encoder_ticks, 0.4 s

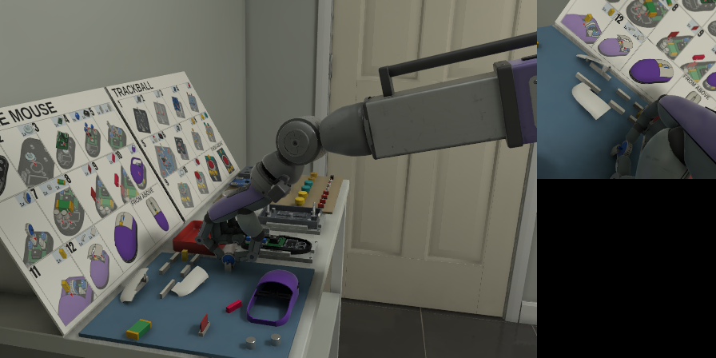R joints -9 75 139 6 -38 -9, 746 136 19, 0 0 -100, 97 25 0, 2, tips 17 31 105, 18 62 105, 7 33 80, -8 29 72, -16 30 63. Torso joints 698. Base. Camera 338 726 371, 48 -83 -29, -87 -50 1
1947,2903,139,2112,1612,1946,2,17,31,105,18,62,105,7,33,80,-8,29,72,-16,30,63,698,0,0,2048

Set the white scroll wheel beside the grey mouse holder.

1974,2936,129,2132,1576,1911,0,18,37,102,19,58,103,7,31,73,-8,28,66,-16,30,59,698,0,0,2048
